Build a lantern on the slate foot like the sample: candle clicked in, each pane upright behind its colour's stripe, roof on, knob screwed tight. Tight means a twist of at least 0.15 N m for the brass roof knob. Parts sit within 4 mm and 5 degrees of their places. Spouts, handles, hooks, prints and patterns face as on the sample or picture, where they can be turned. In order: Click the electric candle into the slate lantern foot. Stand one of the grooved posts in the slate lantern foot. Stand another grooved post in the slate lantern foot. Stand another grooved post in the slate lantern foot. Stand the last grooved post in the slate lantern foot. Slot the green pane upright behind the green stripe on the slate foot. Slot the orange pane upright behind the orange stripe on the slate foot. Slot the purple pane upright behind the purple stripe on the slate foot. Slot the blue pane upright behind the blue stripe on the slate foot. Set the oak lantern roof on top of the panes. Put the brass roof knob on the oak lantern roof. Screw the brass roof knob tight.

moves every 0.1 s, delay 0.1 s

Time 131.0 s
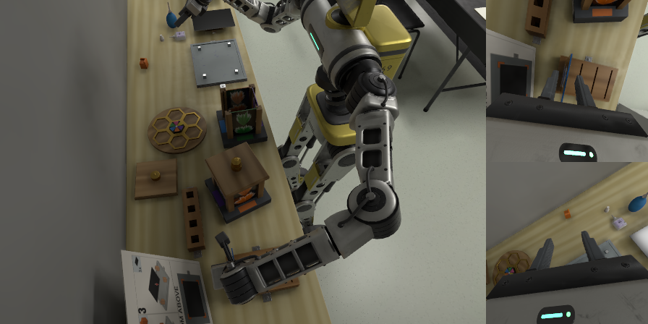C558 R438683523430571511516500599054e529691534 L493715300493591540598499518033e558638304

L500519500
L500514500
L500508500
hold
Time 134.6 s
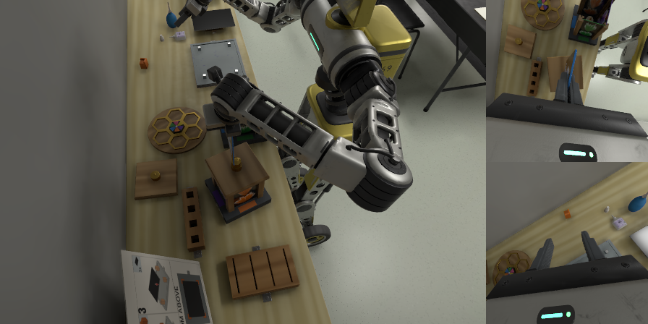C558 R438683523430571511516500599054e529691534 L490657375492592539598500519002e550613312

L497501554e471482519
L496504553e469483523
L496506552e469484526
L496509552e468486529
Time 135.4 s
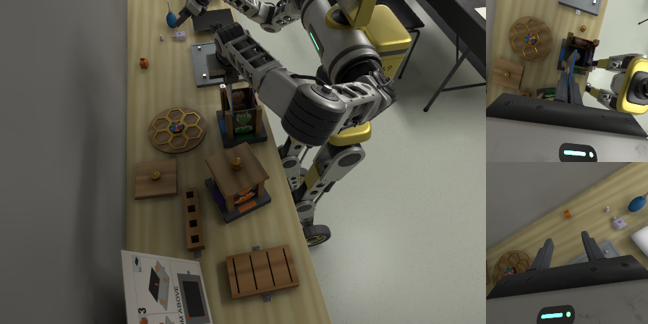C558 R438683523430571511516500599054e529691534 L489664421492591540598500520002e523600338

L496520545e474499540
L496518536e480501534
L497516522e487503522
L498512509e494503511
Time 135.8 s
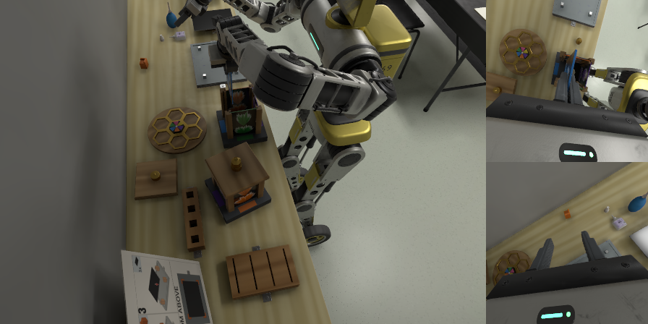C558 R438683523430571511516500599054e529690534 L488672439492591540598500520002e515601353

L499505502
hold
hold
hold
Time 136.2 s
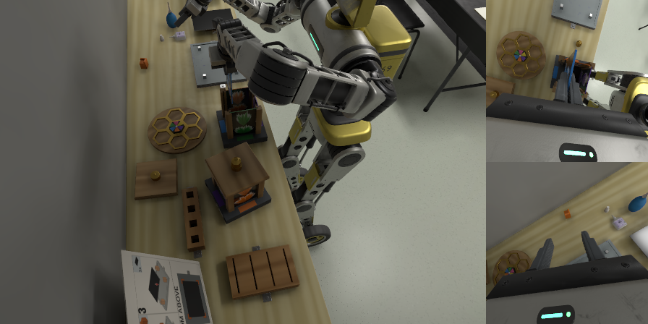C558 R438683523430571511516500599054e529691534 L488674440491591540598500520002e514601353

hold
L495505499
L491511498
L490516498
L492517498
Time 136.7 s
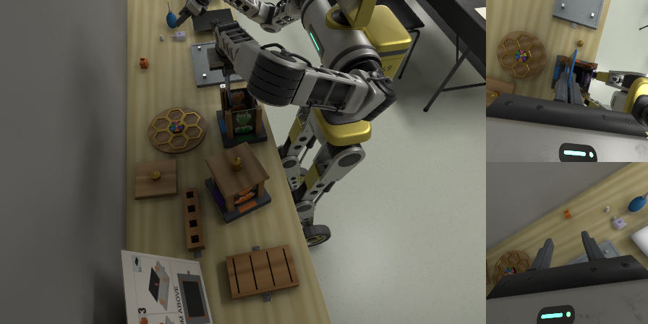C558 R438683523430571511516500599054e529691534 L485677440492591540598500520002e513604354

L496514499
L499510500
L500508500
L500507500
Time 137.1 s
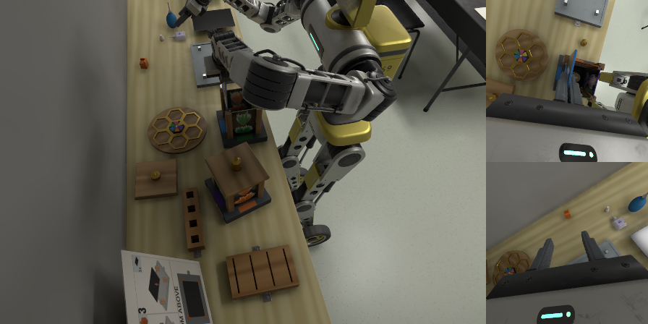C558 R438683523430571511516500599054e529691534 L484683440492591540598500520002e511606355

L500504500
hold
hold
L500506500
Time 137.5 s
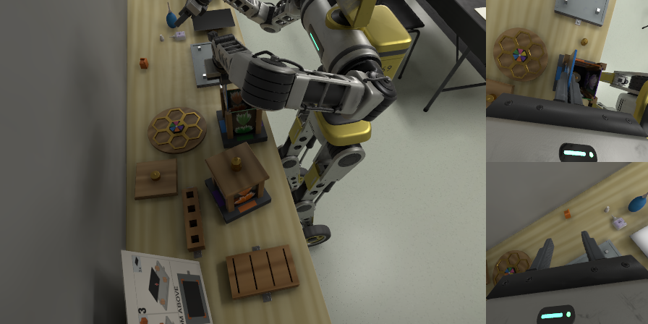C558 R438683523430571511516500599054e529691534 L484685439492591540598500520002e511607355

L500514500
L500523500
L500529500
L500532500
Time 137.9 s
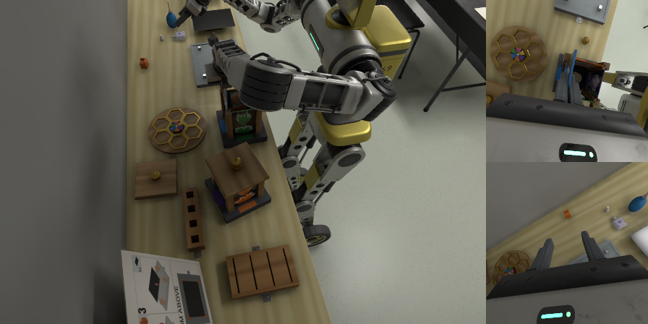C558 R438683523430571511516500599054e529691534 L484692440492591540598500520002e508610357

L500532500
L500533500e492514509
L500532499e492515510
L500528499e493515509
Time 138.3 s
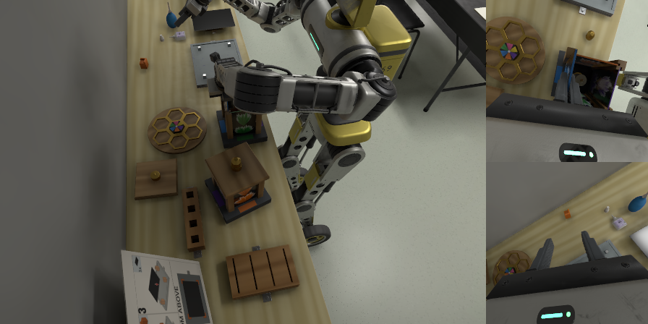C558 R438683523430571511516500599054e529691534 L484706440492591540598500520002e505617360

L500524500e495512507
L500518500e496510506
L499512500e497507505
L500506500e499502502
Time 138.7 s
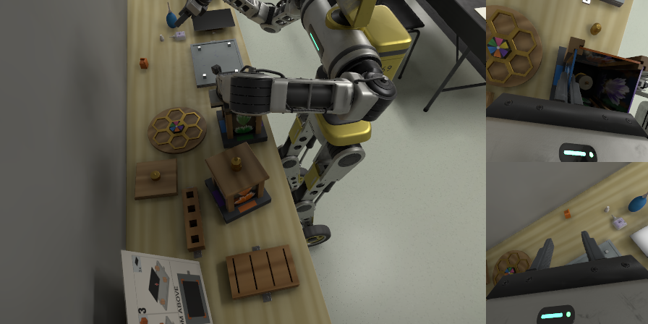C558 R438683523430571511516500599054e529690534 L484716440492591540598500520002e503621363

L500504500500501500500e499503502
Le499503502
hold
L500504500500500500500
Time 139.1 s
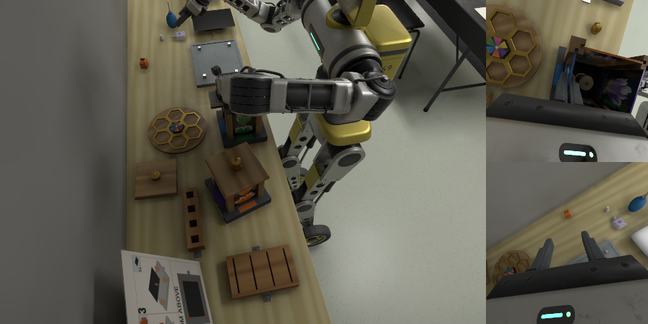C558 R438683523430571511516500599054e529691534 L484716440492591540598500520002e503621363

hold
hold
L500504500500500500540
L500504500500500500540
L500503500500500500540
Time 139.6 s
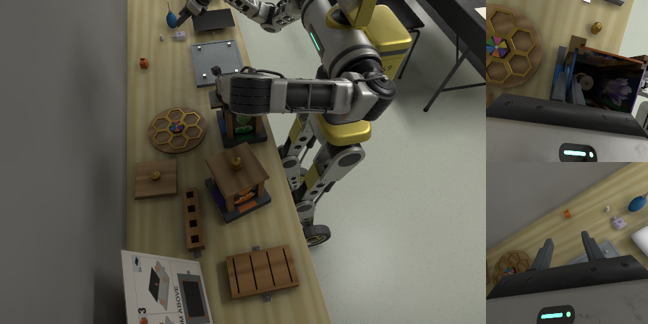C558 R438683523430571511516500599054e529691534 L484717439492591540598500520038e503622363

L500499501500500500524
L500499500
hold
hold
hold
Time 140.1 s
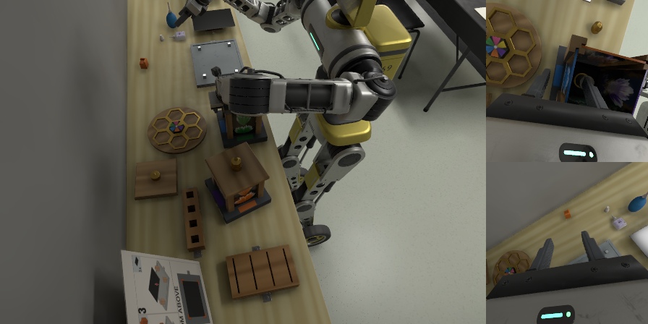C558 R438683523430571511516500599054e529690534 L484717440492591540598500520062e503622363

L500496500
L500489500
L500478500
L500465500
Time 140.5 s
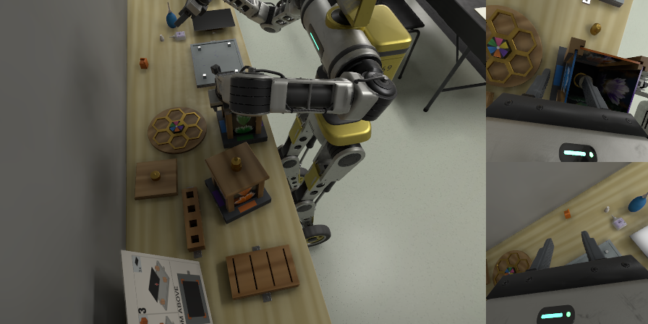C558 R438683523430571511516500599054e529690534 L484712440492591540598500520062e504619361

L496461499500498500500
L491466497501495501500
L482477494501491502500
L474489491501486502500e504490500
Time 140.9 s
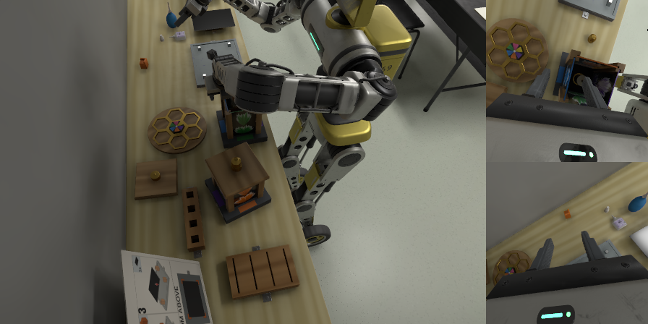C558 R438683523430571511516500599054e529690534 L479697438488591540596501527062e508612357

L469498489502484502500e502493504
L467500489502483502500
L466500488501482503500
L466499487501482503500
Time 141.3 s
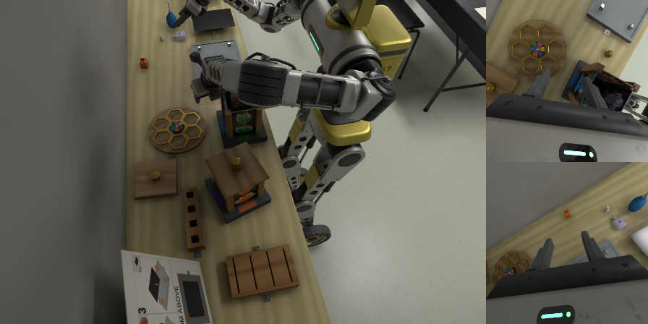C558 R438683523430571511516500599054e529691534 L465697434475589537586503551062e508609359

L467500487502482503500
L467500487502482503500e497503505
L468501486501482503500e496510499
L470504484501482503500e495516495
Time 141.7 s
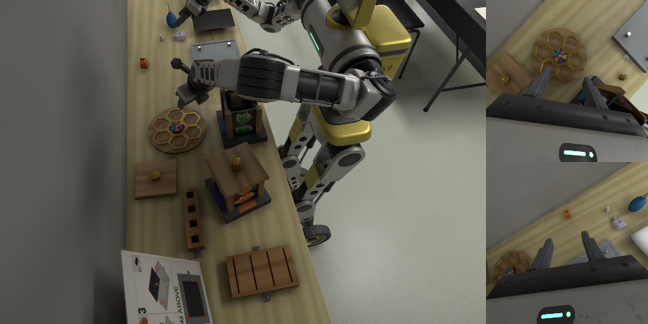C558 R438683523430571511516500599054e529691534 L451697428462587531569505572062e507611361

L473506481502483503500e495518493
L476509478502483503500e496516493
L479512474502482503500e497518491
L482515472502482503500e498518490
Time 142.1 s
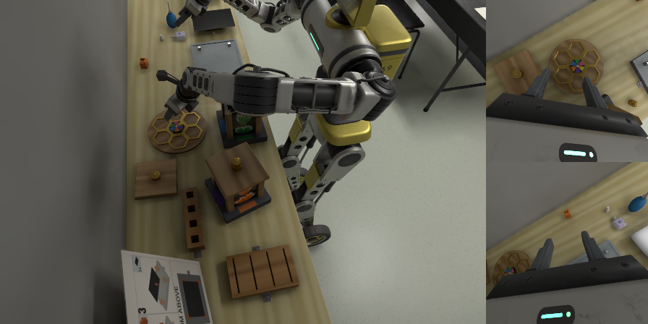C558 R438683523430571511516500599054e529691534 L440701419451585522547505588062e505618357

L484518470501482503500e499523487
L487520468501482503500e499523488
L488521467502482502500
L488520467502482502500e501523489
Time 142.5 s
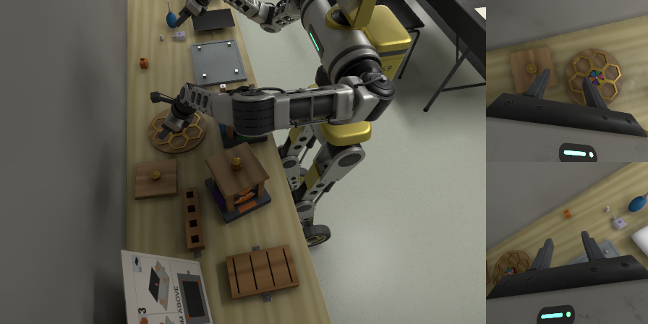C558 R438683523430571511516500599054e529691534 L433709405444582510522503598062e505627353

L488521466501482503500e501526490
L488521466501482503500
L488521468502483503500
L489521470502484503500
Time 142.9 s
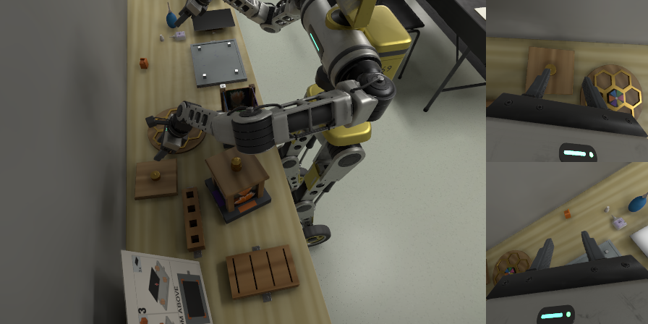C558 R438683523430571511516500599054e529691534 L427719389440580494492501600062e505638349

L492519476501487502500
L495516486500492501500
L498512494
L500506498500499500500
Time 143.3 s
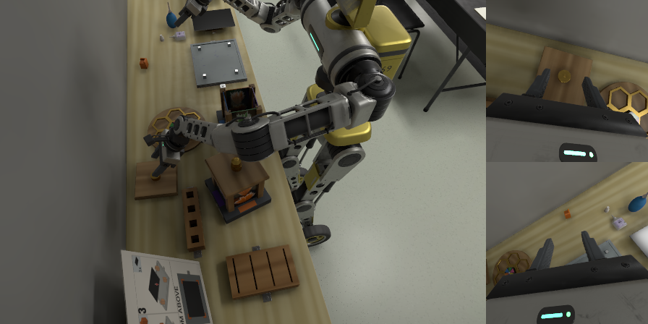C558 R438683523430571511516500599054e529691534 L425725384440579489482500598062e505644350

hold
hold
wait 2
L496506500
L493513499
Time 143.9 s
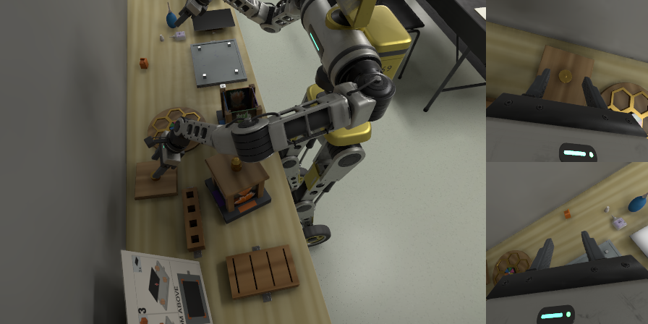C558 R438683523430571511516500599054e529691534 L425726383440579488481500598062e505645351

L492522499
L493528499
L496525499
L499517500e499510509
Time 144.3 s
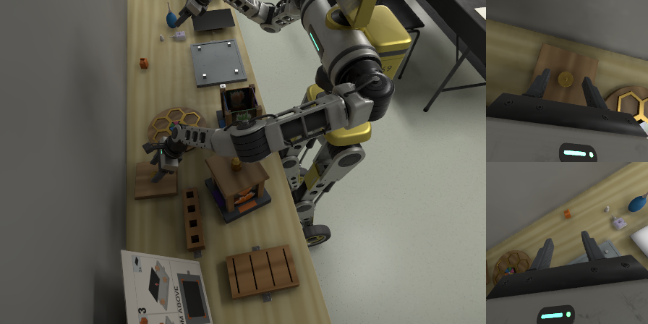C558 R438683523430571511516500599054e529691534 L422736383440579489481500598062e504653356

L500508500
hold
hold
hold
hold
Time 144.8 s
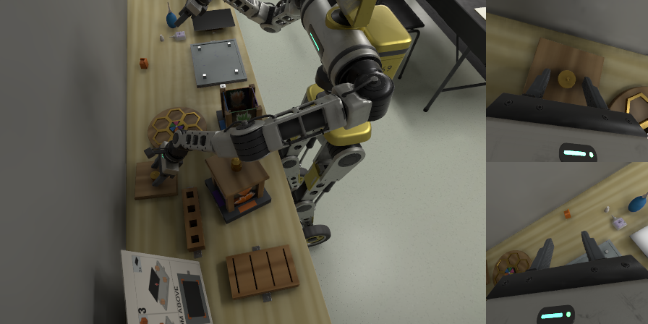C558 R438683523430571511516500599054e529691534 L422739383440579488481500598062e504654357

L500500500500500500460
L500500500500500500460
L500500500500500500460
hold
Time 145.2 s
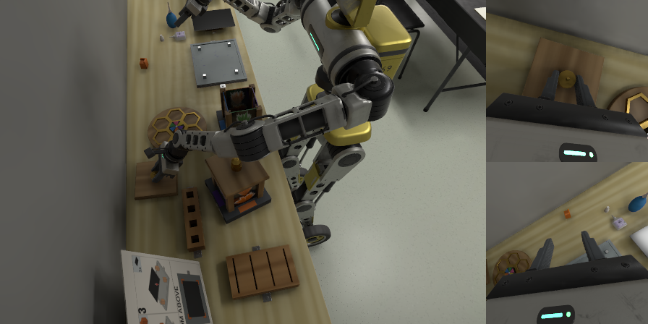C558 R438683523430571511516500599054e529691534 L422739383440579489481500598031e504654357

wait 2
L500496500
L500488500
L500474497500501500500
L502461493500503501500
L505452489500505500500
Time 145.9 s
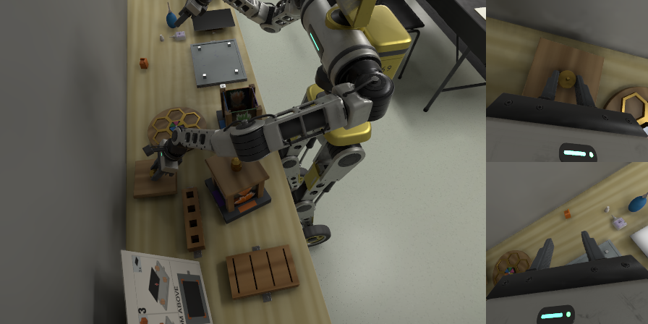C558 R438683523430571511516500599054e529691534 L422729382439579490483500599031e505647352

Re500499500 L507449485500507500500e511461471
L507448483500509500500e515461471
L507448482500509500500e518463473
L507448482500508500500
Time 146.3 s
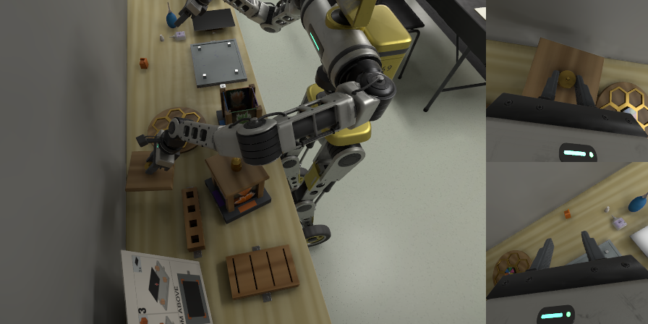C558 R438683523430571511516500599054e529691534 L425710376439579496494500600031e511630339

L507448482500508500500
L508449483500509500500
L508448483500509500500
L512450485500510500500
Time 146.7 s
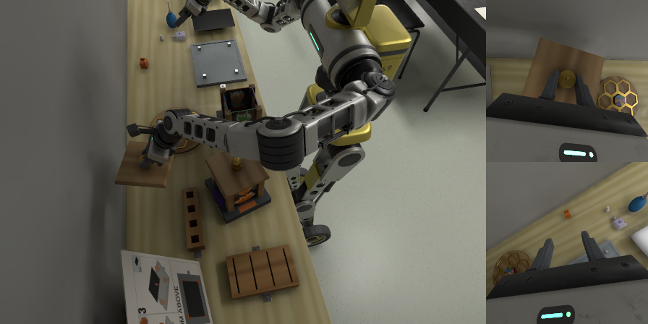C558 R438683523430571511516500599054e529690534 L428685367439579505508500600031e521620329

L520452488500513500500
L529461494500516500500e533489477
L536472502500518500500e533495478
L540484508500519500500e532502479
